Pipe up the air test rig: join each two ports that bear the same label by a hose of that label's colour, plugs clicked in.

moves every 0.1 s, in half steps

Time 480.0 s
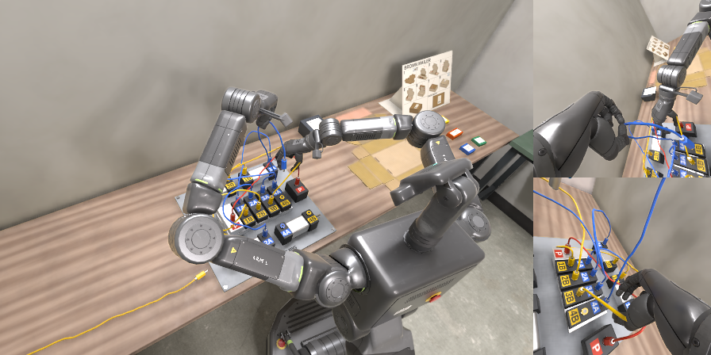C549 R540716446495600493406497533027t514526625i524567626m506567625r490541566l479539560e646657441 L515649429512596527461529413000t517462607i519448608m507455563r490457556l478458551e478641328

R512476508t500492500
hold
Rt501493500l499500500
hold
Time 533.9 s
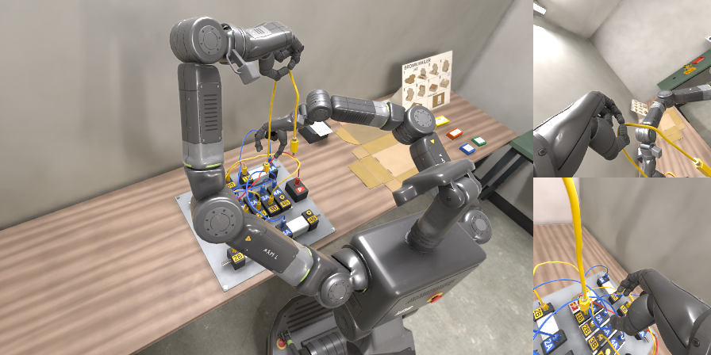C549 R519681431485595473413500549045t515517624i524576625m506577625r490540566l479539559e626647433 L520589399547582534434558453000t518462607i519448608m506455563r490457556l478458551e487629336

hold
hold
hold
hold
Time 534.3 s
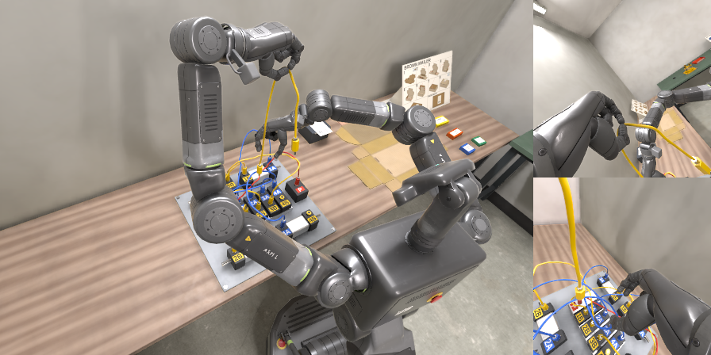C549 R519681431485595473413500549045t515517624i524576625m506577625r490540566l479539559e626647433 L520589399547582534434558453000t518462607i519448608m506455563r490457556l478458551e487629336

hold
hold
hold
hold
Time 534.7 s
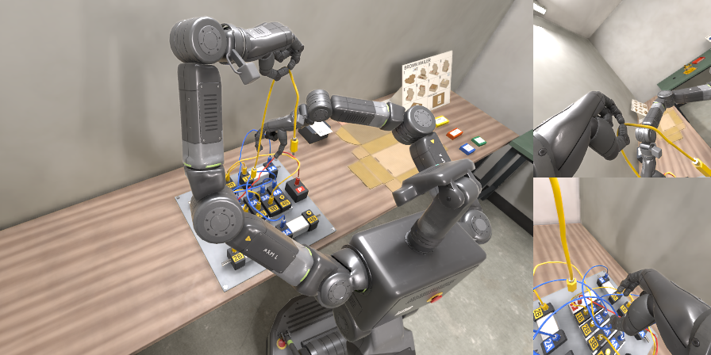C549 R519681431485595473413500549045t515517624i524576625m506577625r490540566l479539559e626647433 L520589399547582534434558453000t518462607i519448608m506455563r490457556l478458551e487629336

hold
hold
hold
hold
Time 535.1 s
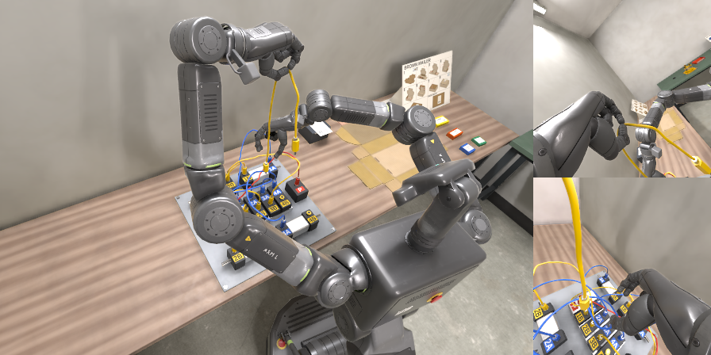C549 R519681431485595473413500549045t515517624i524576625m506577625r490540566l479539559e626647433 L520589399547582534434558453000t518462607i519448608m506455563r490457556l478458551e487629336

hold
hold
hold
hold
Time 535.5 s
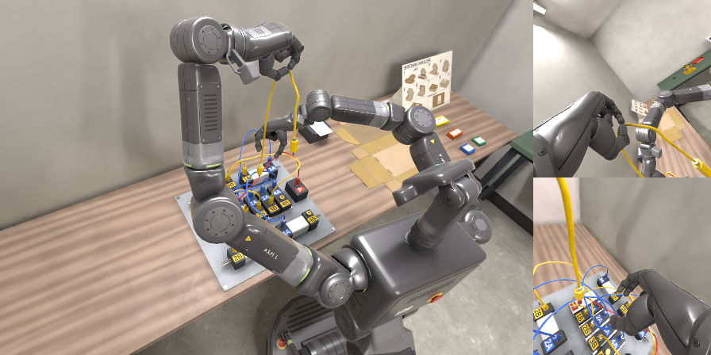C549 R519681431485595473413500549045t515517624i524576625m506577625r490540566l479539559e626647433 L520589399547582534434558453000t518462607i519448608m506455563r490457556l478458551e487629336

hold
hold
hold
hold
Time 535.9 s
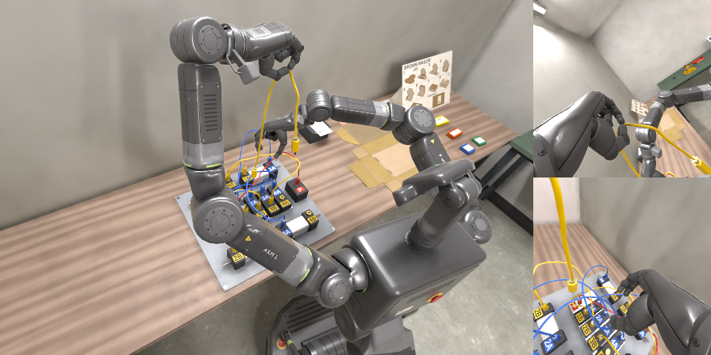C549 R519681431485595473413500549045t515517624i524576625m506577625r490540566l479539559e626647433 L520589399547582534434558453000t518462607i519448608m506455563r490457556l478458551e487629336

hold
R498500476503500499500t500503500i500499500m500499500
R492502455506500496500t501507500i500497500m500496499r500500499l500501499e483474481
R487504438507500492500t500502500i500499500m500499500r499500500l500501500
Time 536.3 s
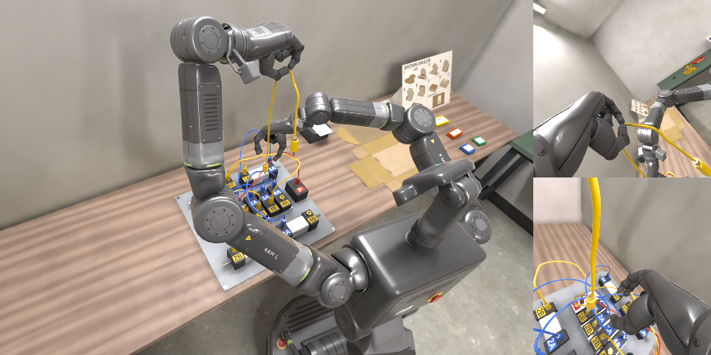C549 R518682427486596475413500549041t515520624i524575625m506576625r490540566l479539559e625644431 L520589400547582534433558453000t518462607i519448608m506455563r490457556l478458551e487629336

R485502433507500492500t500499500l500500501
R483500439506500494500m500501500r500500501
R482494447
R483490458
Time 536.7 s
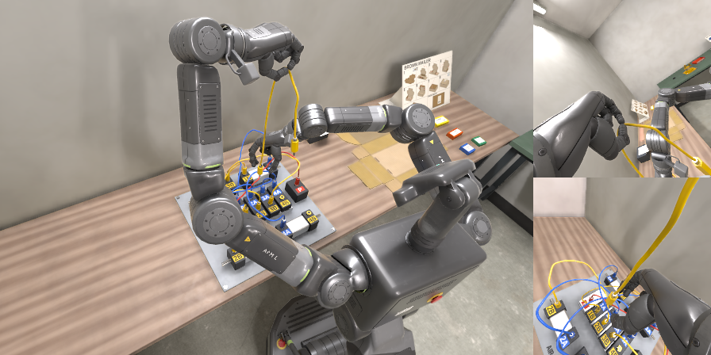C549 R514682415490597479413502549041t515519624i524575625m506576625r490540566l479539560e619640425 L519589399547582534434558453000t518462607i519448608m506455563r490457556l478458551e487629336

R483490462
R486490468
R488490473
R490492480
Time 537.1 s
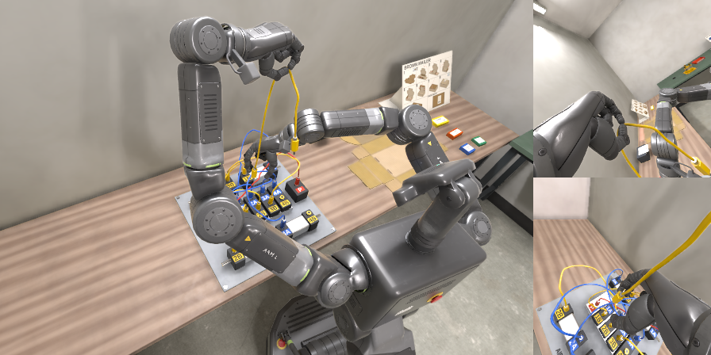C549 R511681408490597479413502549042t515519624i524575625m506576625r490540566l479539560e615638422 L520589399547582534433558453000t518462607i519448608m506455563r490457556l478458551e487629336

R494494485
R499496491
R501496496
hold
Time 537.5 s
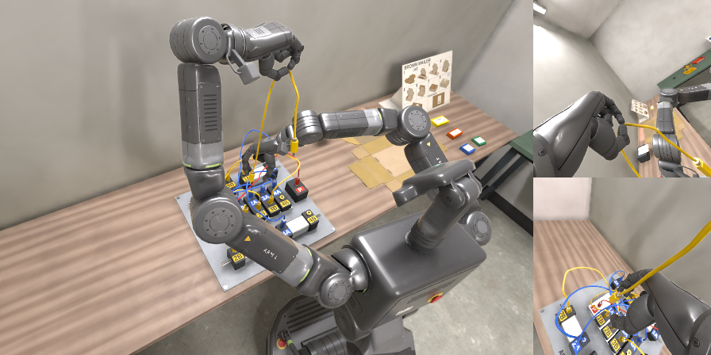C549 R509680406490597479413502549042t515519624i524575625m506576625r490540566l479539560e614638421 L520589399547582534434558453000t518462607i519448608m506455563r490457556l478458551e487629336

hold
hold
hold
hold
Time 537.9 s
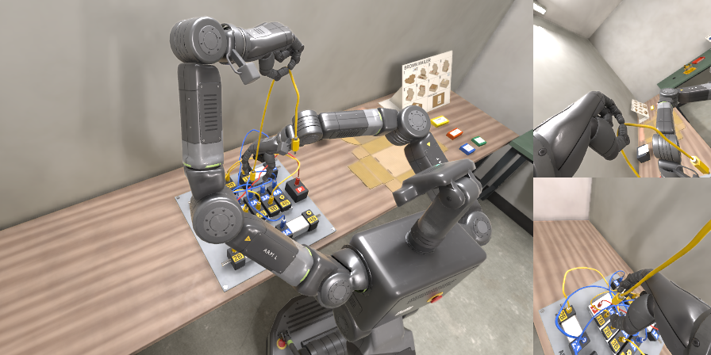C549 R509680406490597479413502549042t515519624i524575625m506576625r490540566l479539560e614638421 L520589399547582534433558453000t518462607i519448608m506455563r490457556l478458551e487629336

hold
hold
hold
hold
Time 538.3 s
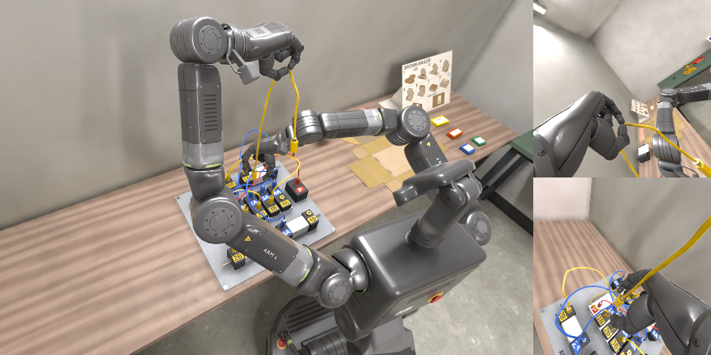C549 R509680406490597479413502549042t515519624i524575625m506576625r490540566l479539560e614638421 L520589399547582534434558453000t518462607i519448608m506455563r490457556l478458551e487629336

hold
hold
hold
hold
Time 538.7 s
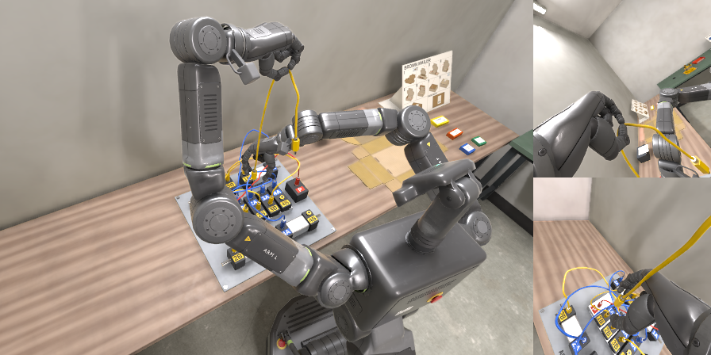C549 R509680406490597479413502549042t515519624i524575625m506576625r490540566l479539560e614638421 L520589399547582534434558453000t518462607i519448608m506455563r490457556l478458551e487629336

hold
hold
hold
hold
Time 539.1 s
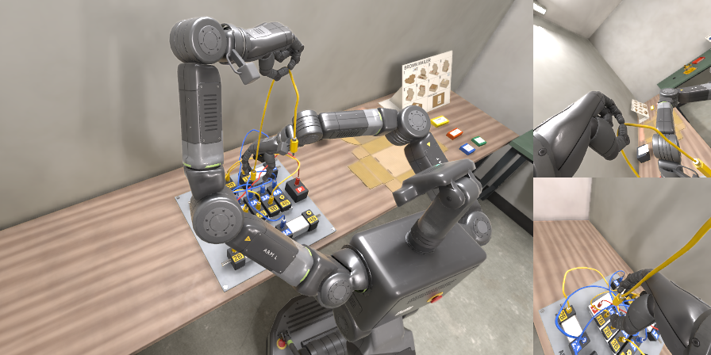C549 R509680406490597479413502549042t515519624i524575625m506576625r490540566l479539560e614638421 L520589399547582534434558453000t518462607i519448608m506455563r490457556l478458551e487629336

hold
hold
hold
hold
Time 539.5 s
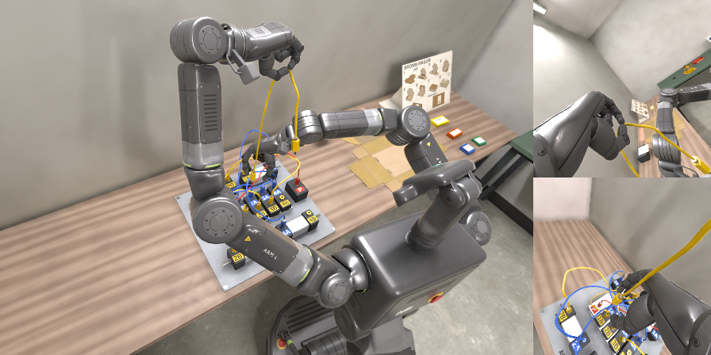C549 R509680406490597479413502549042t515519624i524575625m506576625r490540566l479539560e614638421 L520589399547582534434558453000t518462607i519448608m506455563r490457556l478458551e487629336

hold
hold
hold
hold
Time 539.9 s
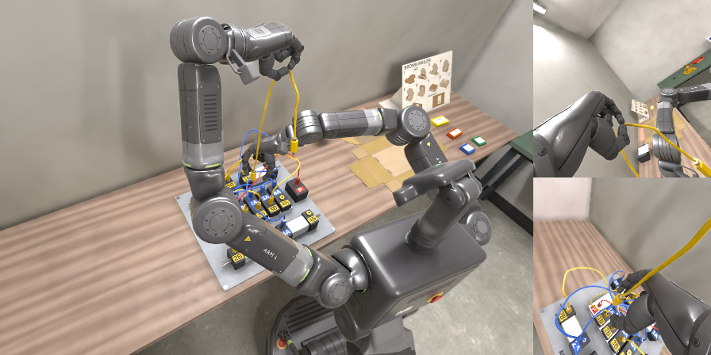C549 R509680406490597479413502549042t515519624i524575625m506576625r490540566l479539560e614638421 L520589399547582534434558453000t518462607i519448608m506455563r490457556l478458551e487629336

hold
hold
hold
hold
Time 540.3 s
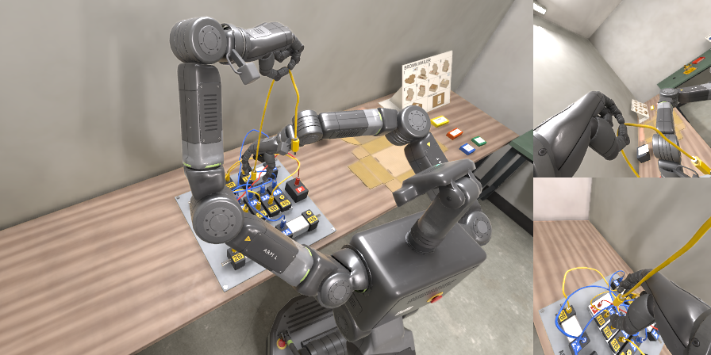C549 R509680406490597479413502549042t515519624i524575625m506576625r490540566l479539560e614638421 L520589399547582534434558453000t518462607i519448608m506455563r490457556l478458551e487629336

hold
hold
hold
hold
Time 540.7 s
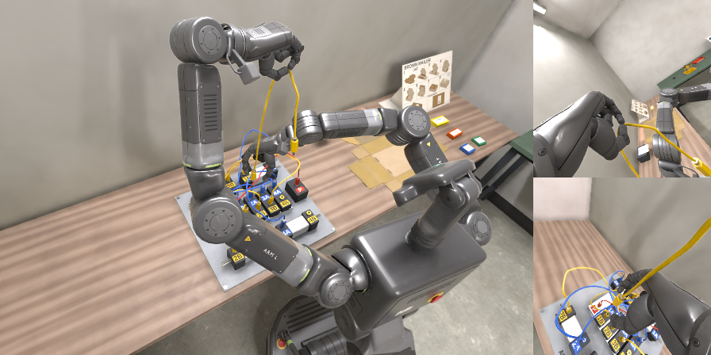C549 R509680406490597479413502549042t515519624i524575625m506576625r490540566l479539560e614638421 L520589399547582534434558453000t518462607i519448608m506455563r490457556l478458551e487629336

hold
hold
hold
hold
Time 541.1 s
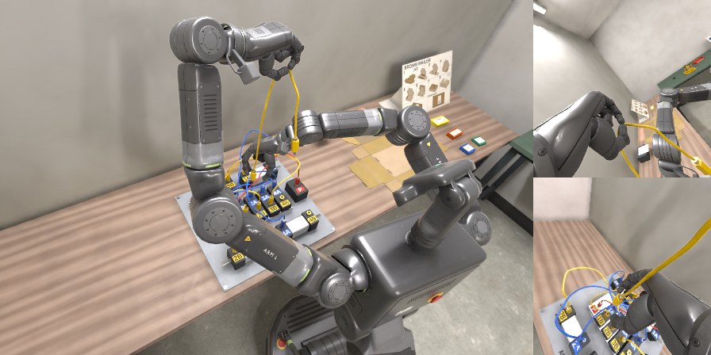C549 R509680406490597479413502549042t515519624i524575625m506576625r490540566l479539560e614638421 L520589399547582534434558453000t518462607i519448608m506455563r490457556l478458551e487629336

hold
hold
hold
hold
